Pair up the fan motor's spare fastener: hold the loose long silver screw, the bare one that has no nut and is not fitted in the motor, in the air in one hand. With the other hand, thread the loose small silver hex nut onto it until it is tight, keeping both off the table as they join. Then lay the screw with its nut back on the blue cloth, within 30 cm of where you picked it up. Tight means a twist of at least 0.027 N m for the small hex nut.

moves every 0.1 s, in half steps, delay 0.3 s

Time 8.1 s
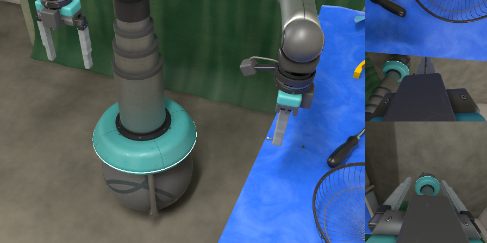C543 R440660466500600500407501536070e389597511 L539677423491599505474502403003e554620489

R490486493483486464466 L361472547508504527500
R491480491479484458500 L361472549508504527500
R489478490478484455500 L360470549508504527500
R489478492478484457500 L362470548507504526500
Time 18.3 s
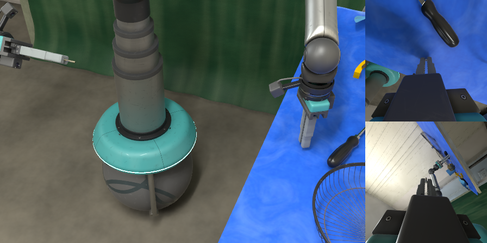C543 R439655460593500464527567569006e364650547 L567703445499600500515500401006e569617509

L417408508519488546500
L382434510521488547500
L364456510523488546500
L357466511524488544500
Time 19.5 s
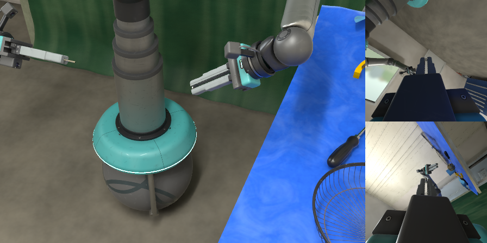C543 R439655460593500464527567569006e364650547 L497666451421553531510560421006e562623498

L367468509531496541500e454564476
L373470515527498539500e448580484
L391480518521498529500e452576493
L414488518515498519500e460562499
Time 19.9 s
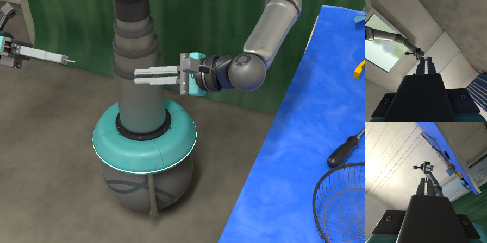C543 R439655460593500464527567569006e364650547 L468659454409519536491577437006e553633492

L442494517e472540501
L465498511501500503500e485522503
L486500506
hold
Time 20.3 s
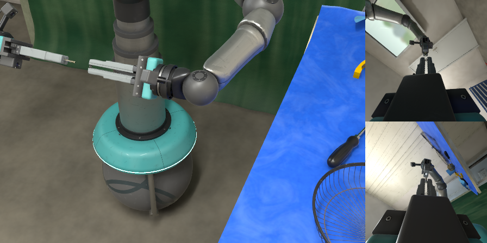C543 R439655460593500464527567569006e364650547 L450656458407500536479581446006e545646491

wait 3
L500502500
hold
L500502500
hold
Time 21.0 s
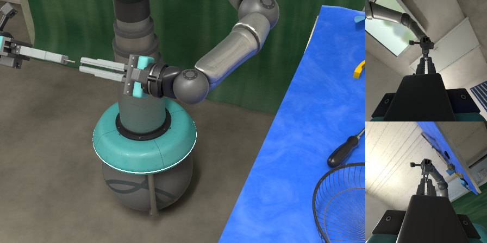C543 R439655460593500464527567569006e364650547 L448656458407500536479581445006e544648491

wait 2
L498500504
L495500504
L490498506e494512503
L486498506e491516504
L488498505
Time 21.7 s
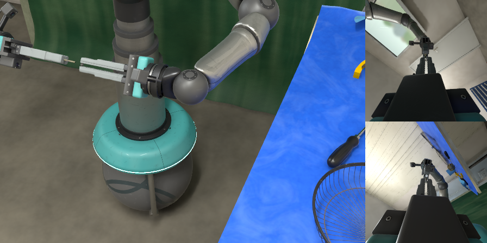C543 R439655460593500464527567569006e364650547 L447656459407500536479581445006e544648491

L494500503
hold
L497500501
hold
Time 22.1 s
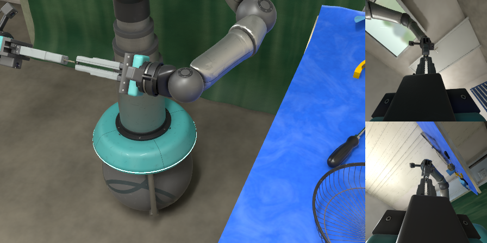C543 R439655460593500464527567569006e364650547 L445656460407500536479581445006e543650492

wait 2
L501498498
L499498497
L498500499
L496500503
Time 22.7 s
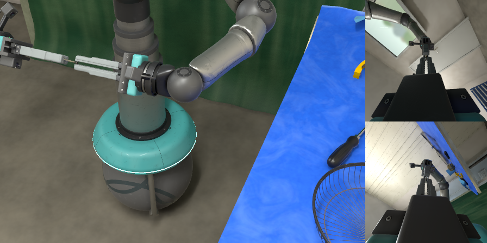C543 R439655460593500464527567569006e364650547 L445656460407500536479581445006e542650492

L495500502
L495500502
R500502500508500497500 L497500501494500503500
R502502501547500484500 L497500501455500517500
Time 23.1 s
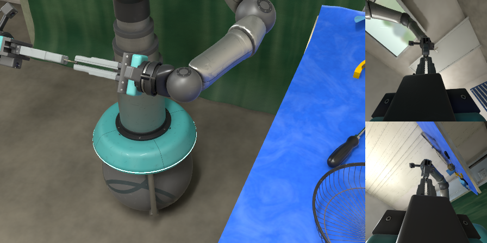C543 R439655460593500464527567569006e364650547 L444655460407500536479581445006e542650492

R502500501587500467500 L497500501414500532500
R502498501607500459500e487468491 L497498501391502540500
R502500501610498458500 L499500502387502543500
R503500499611500456500 L497500501387500543500
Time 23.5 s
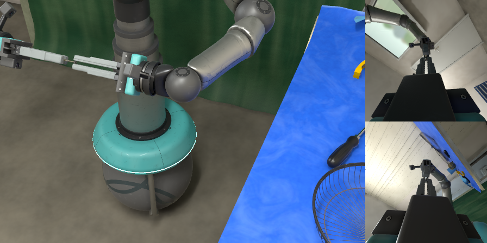C543 R439655460593500464532548582006e363648546 L444655460407500536473566430006e541652493

R503500499613500457500 L497500501388500541500
R502500501612500459500e490464486 L496498503388502541500
R502500501612500459500 L496500503387502543500e480522508
R503500499612500459500 L496500503387502543500
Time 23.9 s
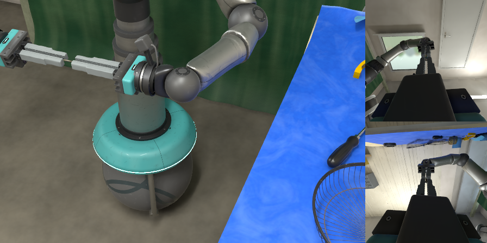C543 R439655460593500463534464587006e361641544 L444656460407500536465485408006e537658495

R503500499610500458500 L497498501387500543500
R503500499611500456500 L496500503387500543500
R504500500613500457500 L496498503387502543500
R504500500612500459500e499462481 L498498504387502543500
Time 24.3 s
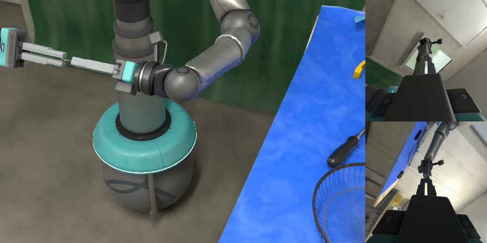C543 R439655461593500464512405530006e359635542 L444655460407500536481415452006e533663497

R503502499612500459500 L496498503387502543500
R503502499612498459500 L496498503387500543500e478514507
R503500499612498459500 L496498503387502543500
R504500497612500459500 L499498502389502544500
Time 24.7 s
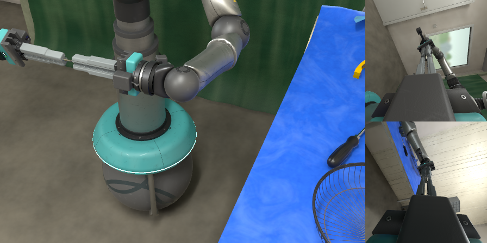C543 R439655461593500464481414452006e359628539 L444656460407500536511405530006e527667499

R503502499612500459500 L497500501389502544500
R503502499610500458500 L498498504387502543500
R503500499612500459500e510466480 L499498502387500543500
R503500499612500459500 L499498502389500544500e481508506
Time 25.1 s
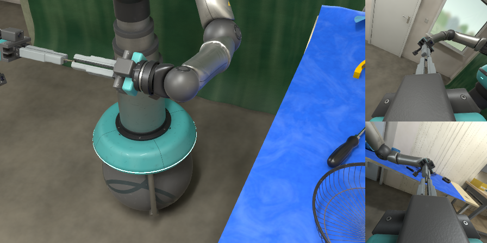C543 R439655461593500464464485408006e360622536 L444656460407500536533464587006e523670500

R503500499612500459500 L499500502387502543500
R503504499613500457500e503496495 L499502502387502543500e488510501
R503498499604500462500e500502500 L500496500396500540500
R502500501567500476500 L499498502434500527500e483506502
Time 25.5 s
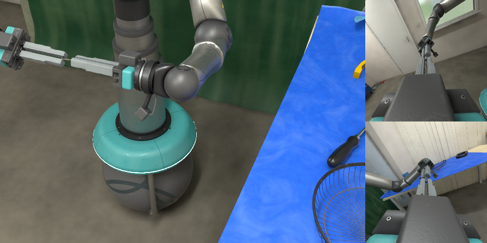C543 R439655461593500464473566430006e361616533 L444656460407500536532548582006e518672501

R500500500525500491500
L500498500495500502500
L503500499
L504498497
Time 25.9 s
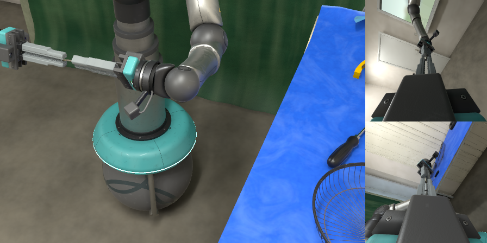C543 R439655461593500464492598480006e361616532 L444655460407500536515591539006e516672501

L504498497
R500502500
hold
hold
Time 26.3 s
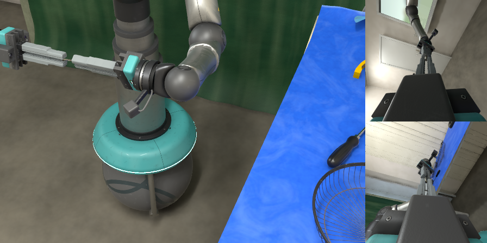C543 R439655460593500464493598480006e362616532 L444655460407501536515591538006e516672501

hold
L503500499
L504500497
hold
hold
L503498499
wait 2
L500502500
L498504499501500503510
L496502498501500503507
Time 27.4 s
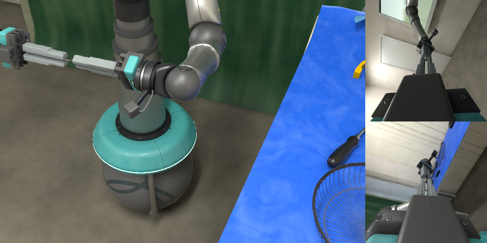C543 R439655460593500464493598480006e362616532 L445655460407501536516591538006e516672501

L497502501500500500500
hold
R500498500492500503500 L500502500508500497500
R500498500455500517500 L500500500545500483500
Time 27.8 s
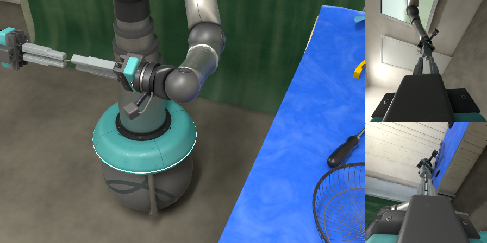C543 R439655460593500464492598481006e361616532 L444656460407500536515591538013e516672501

R500500500415500533500 L500500500587500467500
R500500500394500539500 L500500500607500459500
R500500500388500541500 L500500500610500458500
R500500500388500541500 L500498500610500458500
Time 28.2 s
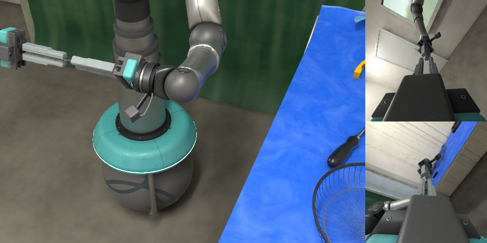C543 R439655461593500464481585451006e361618534 L444656460407500536525572565013e517672501

R500500500390500542500 L500500500613498457500
R500500500390500542500 L500500500613498457500
R500500500390500542500 L500500500613500457500
R500500500388500541500e500528513 L500498500610500458500
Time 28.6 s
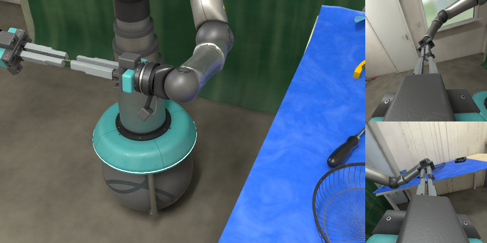C543 R439655461593500464465515408006e359625538 L444656460407500536536494593013e521670500

R500498500388500541500 L500500500610500458500
R500500500390500542500 L500500500612500459500
R500500500390500542500 L500500500612498459500e529482492
R500500500388500541500 L500500500611498456500
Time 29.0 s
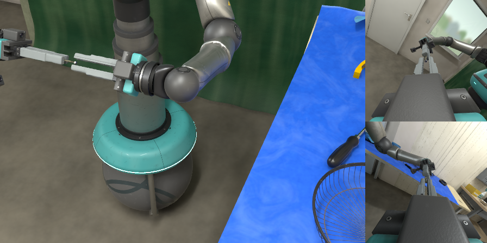C543 R439655461593500464473433430006e359632540 L444656460407500536521419555013e526668499

R500500500388500541500e503526511 L500500500610500458500
R500500500390500542500 L500498500612500459500
R501500498390500542500 L501500498612498459500
R500500500388500541500 L501498498610498458500
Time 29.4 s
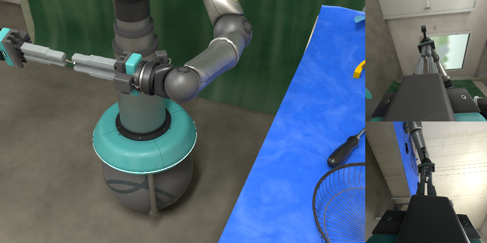C543 R439655461593500464501400503006e360638543 L444656460407500536491403478013e532664497

R500500500388500541500 L500500500612498459500
R500500500390500542500e511526508 L500500500612500459500
R502500501390500542500 L500500500612500459500
R500500500390500542500 L501500498610498458500
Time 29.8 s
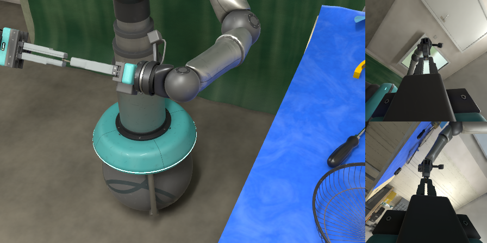C543 R439655460593500464528438573006e362645545 L444655460407500536468456416013e536660496

R500500500390500542500 L500500500612498459500e522470489
R500498500388500541500 L500498500612498459500
R500500500396500538500e514524503 L501500498604500462500
R500500500435500525500 L500500500565500475500
